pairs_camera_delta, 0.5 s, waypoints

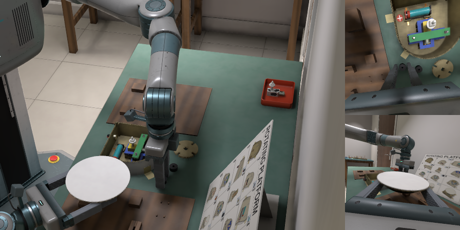R -183 170 1384, 82 -37 43, 57 51 -65, 114. L -28 173 1518, 2 78 63, 26 -61 75, 33. Base. Camera 1093, -2 -78 -63

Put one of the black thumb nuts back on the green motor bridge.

R: position x=+0 y=+0 z=+0 rotation rx=+0.1 ry=+0.1 rz=-0.1 grip=-3 | L: position x=+0 y=+0 z=+0 grip=-33 | base forward=+0 left=+0 turn_left=+0.0
